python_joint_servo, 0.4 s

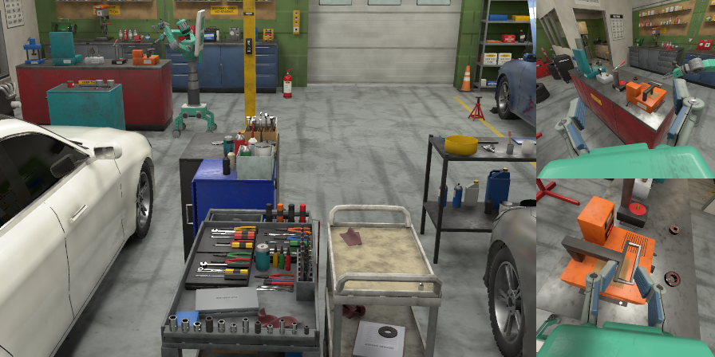R joints 140 68 58 119 74 56 51, 559 -369 691, 80 11 -59, 13 -99 -1, 30. L joints 145 75 91 120 -66 -42 -153, 386 261 969, 69 -72 -7, -70 -69 15, 116. Torso joints 316. Base. Camera -1388 7851 1643, 5 -94 -33, -100 -5 0
right.servo_j([2.439, 1.192, 1.019, 2.083, 1.287, 0.972, 0.882])
right.gripper.move(0.030)
left.servo_j([2.539, 1.312, 1.585, 2.100, -1.153, -0.740, -2.670])
left.gripper.move(0.116)
torso.move(0.316)
base.move(0.000, 0.000, 0.000)

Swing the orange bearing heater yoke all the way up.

right.servo_j([2.323, 1.117, 0.992, 1.963, 1.247, 0.985, 0.953])
left.servo_j([2.539, 1.313, 1.585, 2.101, -1.152, -0.740, -2.670])
